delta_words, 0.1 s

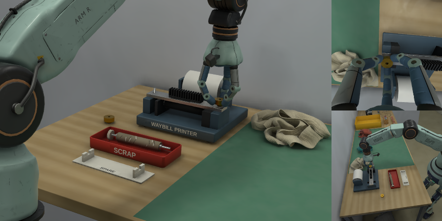R 148 423 1272, 0 100 -2, -58 1 81, 21, tips 0 -18 146, 17 8 146, -16 11 147. Base. Camera 519, 1 34 94, 100 -4 0

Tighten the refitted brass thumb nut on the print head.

R right 0 cw 27 close 15t500511495i485495493m514489492 B500500500
